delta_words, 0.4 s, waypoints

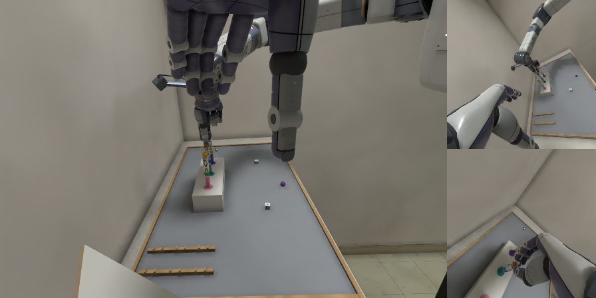R -66 219 610, 0 100 0, -8 0 100, 9, tips 15 34 124, 24 59 125, 6 58 125, -10 43 56, -22 42 51. L 15 45 197, -11 97 23, 39 26 -88, 96, tips 15 12 123, 21 -106 124, 4 -106 125, -13 -107 122, -28 -104 102. Base. Camera 408, -3 39 92, 100 7 0

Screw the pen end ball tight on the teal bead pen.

R right 2 up 1 away 1 ccw 50 open 11t500496500i500506499m500507500r500498508l500498506 L right 1 away 1 tipaway 0 B500500500
